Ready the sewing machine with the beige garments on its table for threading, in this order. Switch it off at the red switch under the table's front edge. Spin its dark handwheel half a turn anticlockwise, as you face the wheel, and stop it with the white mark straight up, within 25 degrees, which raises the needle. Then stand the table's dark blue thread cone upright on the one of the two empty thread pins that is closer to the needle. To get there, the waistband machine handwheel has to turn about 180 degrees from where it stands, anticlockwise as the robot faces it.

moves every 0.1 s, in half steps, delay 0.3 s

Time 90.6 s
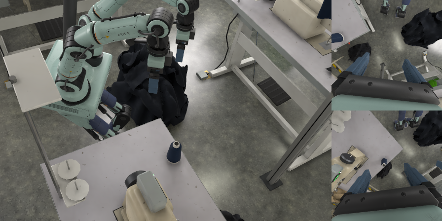C552 R504700440500600500511500599094e442679457 L531730510500600500511500599094e475686559

hold
R498502494496498500500 L502506494498502496500
R494504486490492502500 L508512486494506492500
R490508472478486504500 L514524472488510484500
R486512462470480506500 L520534460482514478500
R482514454462476508500 L525542450478518472500
R481514450460474508500 L527544446476520468500
R481514448460474508500 L527544444476520466500
R483514448460474508500 L527544444474520466500
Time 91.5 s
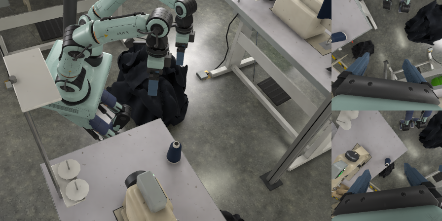C552 R503702435498599488503512599094e438678457 L533735506509599493517505598094e474685562

R485514448460474508500 L527544444474520468500
R485512448458474510500 L527544444474520468500
R485510450458472508500 L527542444476520468500
R485510450460472508500 L525542442476522468500
R485510450460472508500 L525542442476522468500
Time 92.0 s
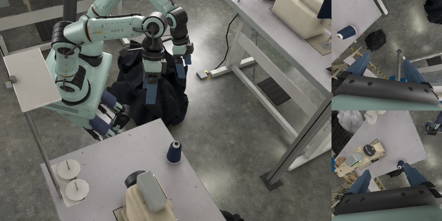C552 R499704425498592462485537592094e431677458 L538743495528593475532515593094e472683565

R485512450460474508500 L525542444474520468500
R484510452460474510500 L525542444474520466500
R486510452460474508500 L523540444474520466500
R486508452460474508500 L521540444474522466500
R486510452460474508500 L521540444474520468500
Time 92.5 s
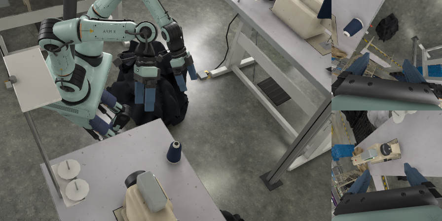C552 R496707415503577436466561572094e421675458 L544752483542579455550521584094e473684565

R486510454460474508500 L521540444474520468500
R486510454460474508500 L521538444476520468500
R486508454460474508500 L521536444476520468500
R486508456460474508500 L521536444476520468500
R488508456460474508500 L521536446474520468500
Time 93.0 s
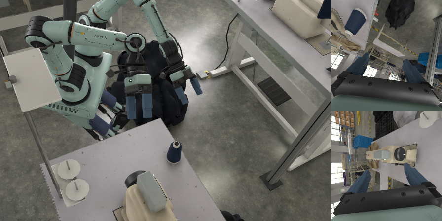C552 R493709404514554417450576541094e409675461 L549762471551555434568521570094e476688553

R488508458460472508500 L519538446474520466500
R488508458460472508500 L519538448474520466500
R488508460460472510500 L517538448474520466500
R488508460460474508500 L517538448476520468500
R488508460460474508500 L517538450476520468500
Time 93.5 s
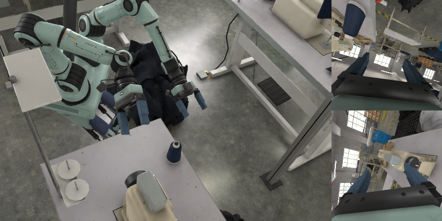C552 R490711394529529409440580507094e401676463 L553770459550530419582514556094e484701540

R490506466464476508500 L514534456478518472500
R492506474470480506500 L510528466482514478500
R496504484480486504500 L504516476488510486500
L502508488
hold
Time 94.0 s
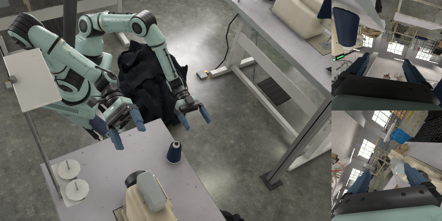C552 R488712387543507410438575476094e399676463 L556777450543507410590504543094e491717533

R500498500498500500500
hold
hold
hold
R500504500 L500504500
R500514500e498514496 L498514500e504516510
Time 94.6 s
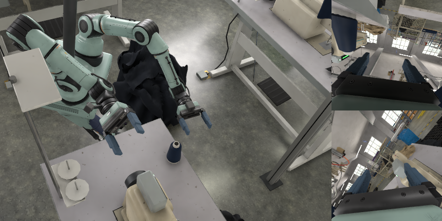C552 R487713385548500412438571466094e398677462 L556779447539500408592500539094e494724532

R500528500e498526496 L498528500e508532518
R500542500500500502500e498542496 L498544502e510550526
R498552500e500548496 L500552502e510562526
R500564500e506550494 L500564500e512572522
R502564500e506550494 L502562500e510570518
R502560500e506550496 L500560500e508564514
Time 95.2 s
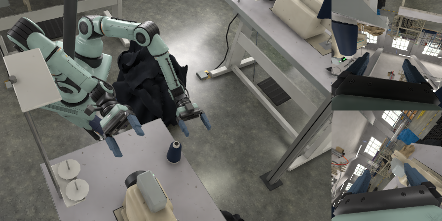C552 R487718384548500412438571466094e398682461 L556784447539500408592500539094e495731535

R500554500e502550498 L500552500e506560512
R500554500e502550498 L502554500e506560512
R500552500e502550500 L502552500e506558512
R502552500e502550500 L502552500e506558510
R500552500e502552500 L500552500e506556510
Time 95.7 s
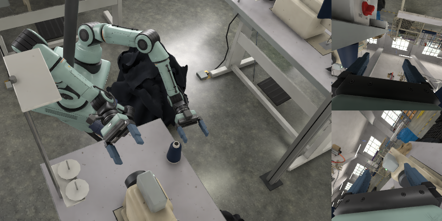C552 R487729385548500412438570466094e399691460 L556796447539500408592500539094e496742538

R500552500e500554500 L500552500e506556510
R500552500e500556502 L500552500e508556512
R502552500e498558502 L502552500e508556512
R502554500e500558502 L502556500e510560514
R500552500e498560502 L500554500e510558514
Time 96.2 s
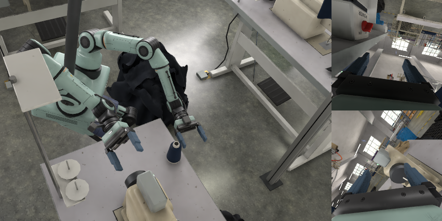C552 R487742385548500412438570466094e400704460 L556808447539500408592500539094e498756540

R500550500e496560504 L500550500e512554516
R498540500e490560508 L500538500e510546518
R498528500e490548508 L500526500e510534518
L500512500e506518514
Le502504508
